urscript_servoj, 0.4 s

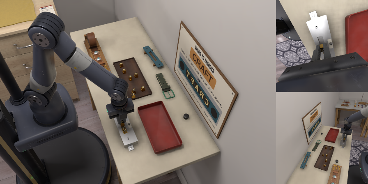R joints 38 25 108 0 47 57, 340 -217 60, 0 0 -100, 100 -9 0, 13. Torso joints 414. Base. Camera 116 -862 1117, 27 56 -78, 90 -44 0
servoj([0.6609, 0.4339, 1.8795, 0.0001, 0.8232, 1.0023])
rq_move(226)
set_torso([0.414])
set_base([0.000, 0.000, 0.0000])

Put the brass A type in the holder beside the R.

servoj([0.6596, 0.4412, 1.8768, 0.0018, 0.8217, 0.9994])
rq_move(239)
set_base([0.000, 0.000, 0.0001])
